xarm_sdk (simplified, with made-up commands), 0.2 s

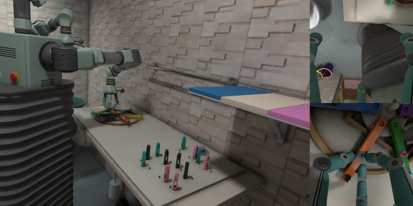R 480 -160 883, -22 -15 -96, -85 51 12, 20, tips 0 -22 147, 15 8 146, -12 9 148. L 326 54 1166, 0 0 -100, 0 -100 0, 142, tips 0 82 147, 71 -41 147, -71 -41 147. Base. Camera -641 -867 1279, 91 33 -25, 36 -93 10
right.set_servo_cartesian([480.1, -160.2, 883.1, 173.2, -13.9, -119.3])
right.set_gripper_position(121)
right.move_thumb(0.0, -22.2, 147.1)
right.move_index(15.1, 8.3, 146.4)
right.move_middle(-12.0, 8.5, 147.7)
left.set_servo_cartesian([326.3, 54.4, 1165.7, -179.9, 0.1, 0.0])
left.set_gripper_position(850)
left.move_thumb(0.0, 82.0, 146.6)
left.move_index(71.1, -41.0, 146.5)
left.move_middle(-71.1, -41.1, 146.5)
base.move(0.0, 0.0, 0.0)

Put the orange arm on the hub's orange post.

right.set_servo_cartesian([480.0, -160.2, 883.5, 174.6, -10.9, -119.6])
right.set_gripper_position(204)
right.move_thumb(0.0, -29.2, 147.1)
right.move_index(23.1, 12.3, 146.4)
right.move_middle(-23.1, 13.5, 147.7)
left.set_servo_cartesian([326.2, 54.3, 1165.7, -180.0, 0.1, 0.0])
base.move(-0.1, 0.1, 0.0)
